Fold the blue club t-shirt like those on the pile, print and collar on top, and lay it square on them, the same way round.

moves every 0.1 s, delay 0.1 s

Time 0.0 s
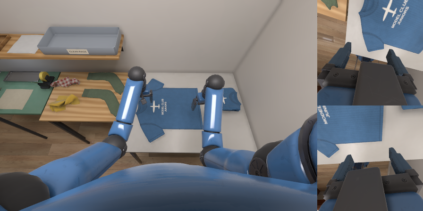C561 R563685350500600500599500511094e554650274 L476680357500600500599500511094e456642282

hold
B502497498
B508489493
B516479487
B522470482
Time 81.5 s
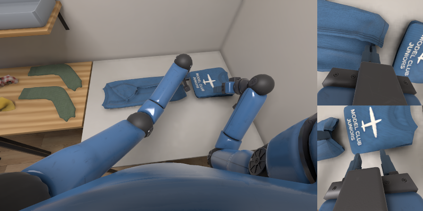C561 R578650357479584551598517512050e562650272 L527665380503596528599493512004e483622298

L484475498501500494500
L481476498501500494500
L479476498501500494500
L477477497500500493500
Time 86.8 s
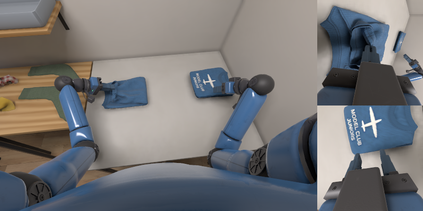C561 R578650357479584551598517512050e562650272 L437663369571561536563422507004e428643277

L498507499
L499502499
hold
hold
hold
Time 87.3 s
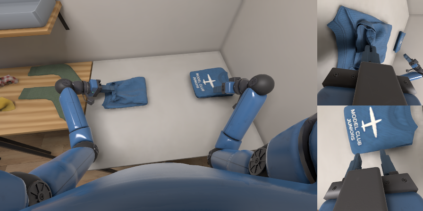C561 R578650357479584551598517512050e562650272 L436665369572559536561421507004e428644276

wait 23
L498503499
L496506499500500500514
L496505499
L496501499
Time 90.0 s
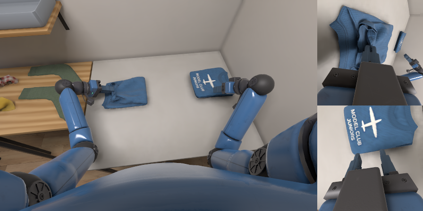C561 R578650357479584551598517512050e562650272 L435667368572559536561421508004e427644276

L494500499
L492499499500500500515
L491499499
L491500499
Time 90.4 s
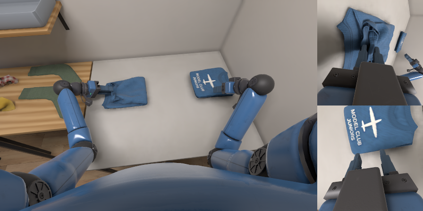C561 R578650357479584551598517512050e562650272 L432667368572559536561421507019e426643276

L491500499
L490499499
L489497498
L488496497
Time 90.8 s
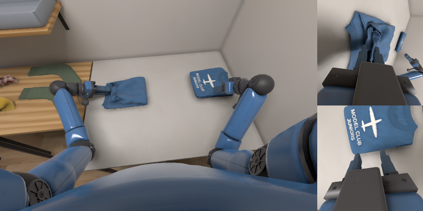C561 R578650357479584551598517512050e562650272 L428667368572559536561421507019e425642277

L487495498
L488494498500500501500
L492486499499500506500
L496478500499500511500
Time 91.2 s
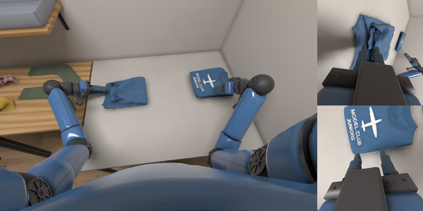C561 R578650357479584551598517512050e562650272 L423665367572560536561421507019e422641278

L499476500499500513500
L499478499498500512500
L499481499498500510500
L499484500499500508500
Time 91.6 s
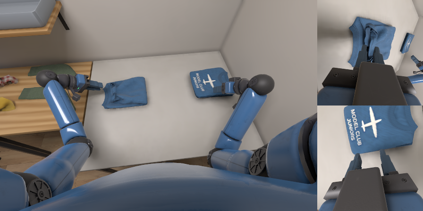C561 R578650357479584551598517512050e562650272 L421655367560572535574434509019e423640280

L499487500499500506500
L499490500500500505500
L500494500500500503500
hold
